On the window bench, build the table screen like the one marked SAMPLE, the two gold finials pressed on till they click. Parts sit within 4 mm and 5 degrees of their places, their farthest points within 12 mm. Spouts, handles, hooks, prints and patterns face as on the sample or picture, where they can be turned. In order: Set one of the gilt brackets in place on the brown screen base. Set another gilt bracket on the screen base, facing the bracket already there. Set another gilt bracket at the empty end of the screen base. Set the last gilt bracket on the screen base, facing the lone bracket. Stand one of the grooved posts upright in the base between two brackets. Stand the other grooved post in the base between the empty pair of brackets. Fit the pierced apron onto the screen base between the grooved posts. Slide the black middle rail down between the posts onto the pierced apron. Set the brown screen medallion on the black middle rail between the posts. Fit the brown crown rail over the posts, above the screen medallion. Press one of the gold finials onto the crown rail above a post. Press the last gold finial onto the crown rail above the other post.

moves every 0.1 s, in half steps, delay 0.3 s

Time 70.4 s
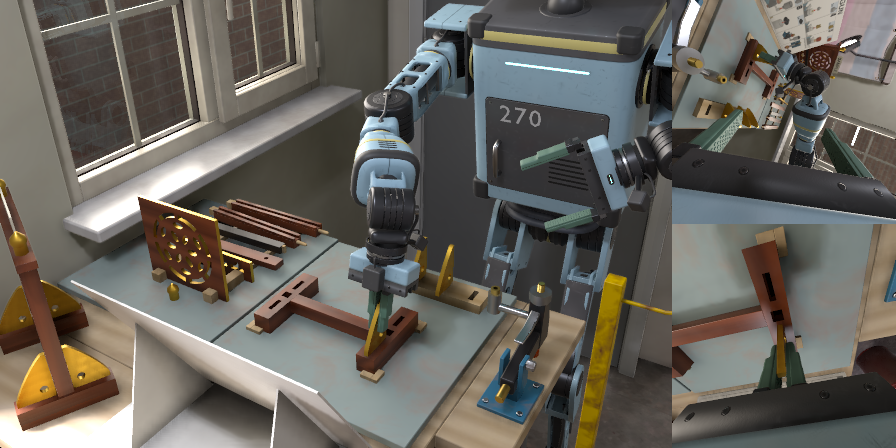C529 R512687488488598483583501445007e523623573 L576630499410540517461408508110e699629497

R500506500502500499500
R500502500
hold
R502500501
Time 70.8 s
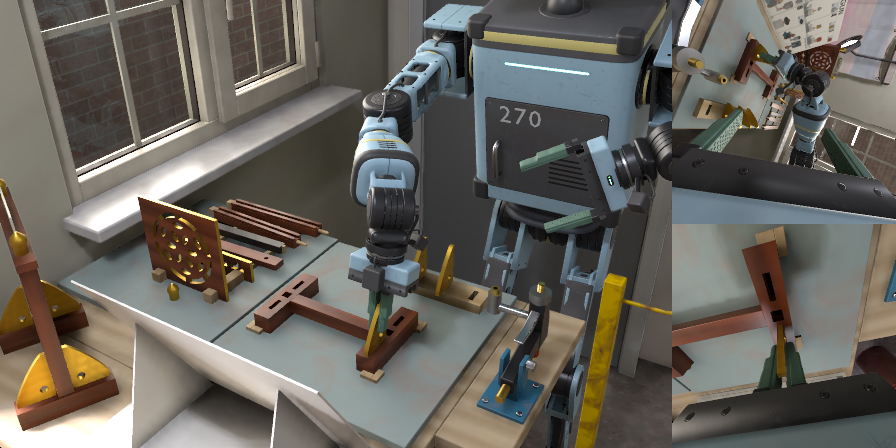C529 R512687487488598483583501445007e522623573 L575631499410540517461408508110e699629497

hold
hold
hold
hold
R501502502
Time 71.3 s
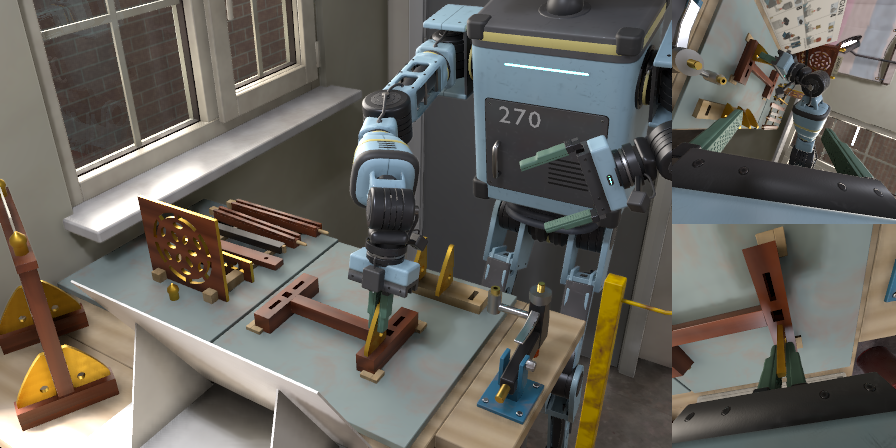C529 R512687487488598484583501445007e522623573 L575630499410540517461408508110e699629497

hold
hold
hold
R499502502500500500528
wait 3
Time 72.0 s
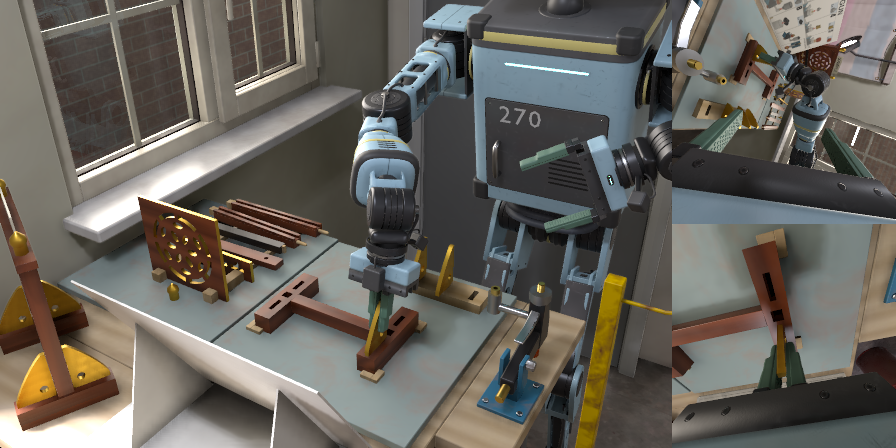C529 R512687488489598484584501445007e522623573 L575630499410540517461408508110e699629497

hold
hold
hold
hold
